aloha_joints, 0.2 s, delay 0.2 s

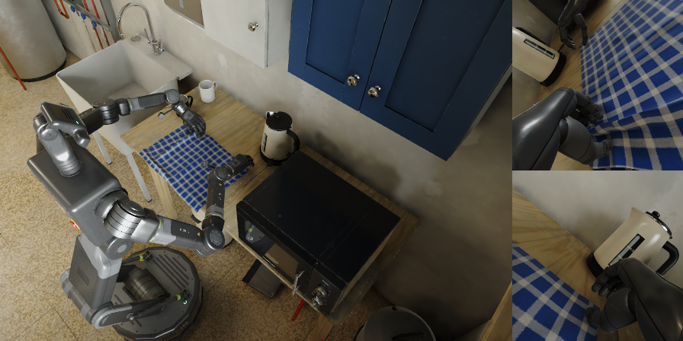R joints 36 27 -54 86 -10 -44 62, 609 -130 886, 47 5 -88, 88 8 47, 26, tips 15 26 124, 21 67 125, 4 67 125, -13 67 122, -27 70 109. L joints 65 29 -71 47 106 -62 -80, 592 194 883, 11 0 -99, -14 99 -2, 34, tips 15 -22 124, 21 -71 126, 4 -72 126, -12 -72 122, -28 -75 109. Torso joints 379. Camera -132 -910 2261, 44 42 -80, 68 -73 0
[1.129, 0.505, -1.233, 0.824, 1.848, -1.087, -1.398, 0.36, 0.015, -0.022, 0.124, 0.021, -0.071, 0.126, 0.004, -0.072, 0.126, -0.012, -0.072, 0.122, -0.028, -0.075, 0.109, 0.630, 0.475, -0.941, 1.497, -0.167, -0.767, 1.089, 0.27, 0.015, 0.026, 0.124, 0.021, 0.067, 0.125, 0.004, 0.067, 0.125, -0.013, 0.067, 0.122, -0.027, 0.070, 0.109, 0.379]

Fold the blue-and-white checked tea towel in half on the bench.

[1.129, 0.505, -1.233, 0.824, 1.848, -1.087, -1.397, 0.18, 0.015, -0.029, 0.124, 0.021, -0.061, 0.126, 0.004, -0.061, 0.126, -0.012, -0.062, 0.122, -0.028, -0.066, 0.109, 0.625, 0.474, -0.941, 1.491, -0.173, -0.763, 1.091, 0.35, 0.014, 0.019, 0.125, 0.021, 0.068, 0.125, 0.004, 0.067, 0.125, -0.013, 0.067, 0.122, -0.028, 0.069, 0.109, 0.379]
